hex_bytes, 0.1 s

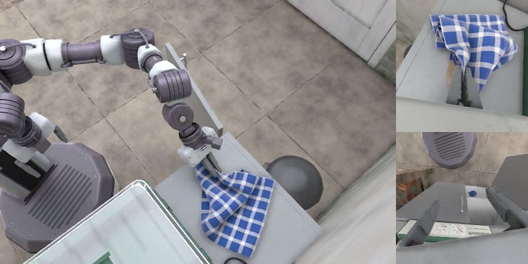R -413 838 345, 0 100 0, 50 0 87, 104. L 46 932 320, 48 73 -48, -71 0 -71, 6. Camera 1757, -1 90 44, 100 1 0

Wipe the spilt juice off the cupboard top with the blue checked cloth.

8008008008008008000007F2801808800800800F32
